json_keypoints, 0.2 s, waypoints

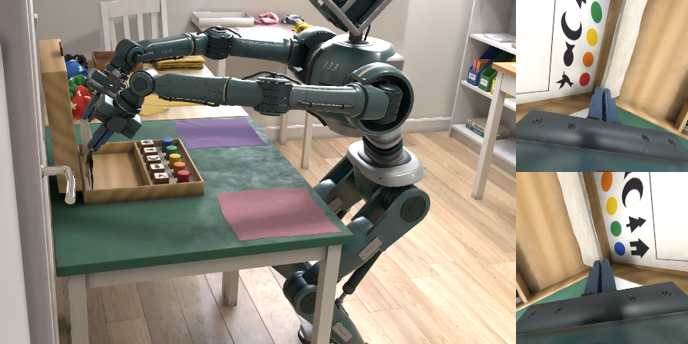R 750 -105 897, 58 17 -80, 81 -1 59, 3. L 750 106 898, 58 -17 -80, -81 0 -59, 3. Base. Camera 848 1655 1525, -29 -86 -41, -95 29 6
{"right": {"points": [680.8, -125.4, 992.9, 740.9, -104.7, 890.5, 759.6, -104.8, 904.0]}, "left": {"points": [680.8, 127.0, 994.1, 741.1, 106.2, 891.8, 759.6, 106.2, 905.2]}, "base": [0.0, 0.0, 0.000]}

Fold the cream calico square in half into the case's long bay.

{"right": {"points": [680.7, -125.4, 992.9, 741.8, -104.9, 891.1, 758.8, -105.0, 903.5]}, "left": {"points": [680.7, 127.1, 994.1, 741.7, 106.5, 892.2, 759.1, 106.5, 904.9]}}
